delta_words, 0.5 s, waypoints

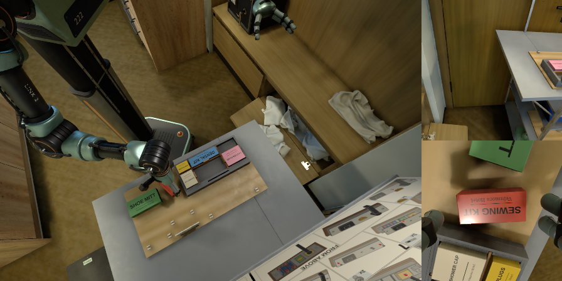R -191 758 161, -10 99 -12, -75 0 67, 90, tips 0 -54 145, 12 52 147, -12 52 147. L 226 573 703, 31 20 -93, -94 -6 -33, 126, tips 0 75 145, 12 -74 147, -12 -74 147. Base. Camera 830, -3 91 40, 100 4 0

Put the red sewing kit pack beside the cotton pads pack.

R right 1 down 31 cw 1 tipleft 1 open 1t500500500i500500500m500500500 L tipaway 0 B500500500
